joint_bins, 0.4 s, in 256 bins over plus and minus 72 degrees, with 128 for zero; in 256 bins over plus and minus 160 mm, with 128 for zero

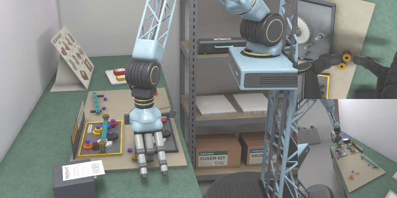R joints -34 45 19 103 -22 35 -40, 506 497 33, -1 2 -100, -26 97 2, 26, tips 0 -26 158, 30 123 159, 0 23 160, -30 122 160. Torso joints 521. Base. Camera 407 1512 639, 8 -92 -37, -100 -7 -3

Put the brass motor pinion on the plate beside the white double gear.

128 128 128 128 128 128 128 20 128 132 128 128 128 128 128 123 128 128 128 128 128 128 128 128
